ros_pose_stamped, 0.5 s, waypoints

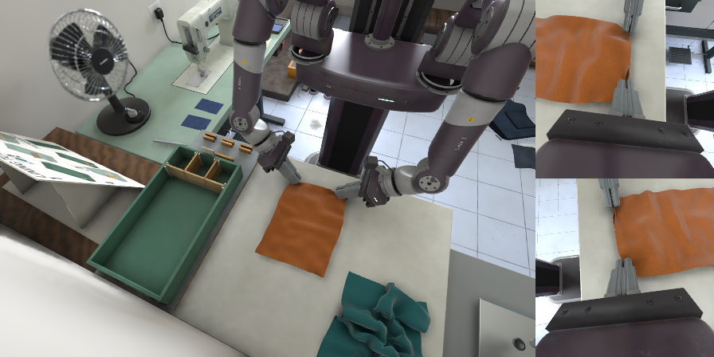R 416 -100 21, 11 67 -73, 99 0 14, 2. L 412 36 21, 7 -72 -69, -99 2 -12, 2. Base. Camera 814 15 657, -49 -25 -84, -39 92 -4
right_pose: {position: {x: 0.4161, y: -0.0998, z: 0.0211}, orientation: {x: -0.641, y: -0.675, z: -0.300, w: 0.207}}
right_gripper: {position: 0.0024}
left_pose: {position: {x: 0.4118, y: 0.0361, z: 0.0213}, orientation: {x: 0.626, y: -0.673, z: 0.313, w: 0.239}}
left_gripper: {position: 0.0024}
base: {forward: 0.0000, left: 0.0000, turn_left: 0.000}

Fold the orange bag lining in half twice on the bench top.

right_pose: {position: {x: 0.4245, y: -0.1010, z: 0.0703}, orientation: {x: -0.662, y: -0.660, z: -0.252, w: 0.250}}
right_gripper: {position: 0.0000}
left_pose: {position: {x: 0.4198, y: 0.0383, z: 0.0708}, orientation: {x: 0.645, y: -0.659, z: 0.273, w: 0.275}}
left_gripper: {position: 0.0021}
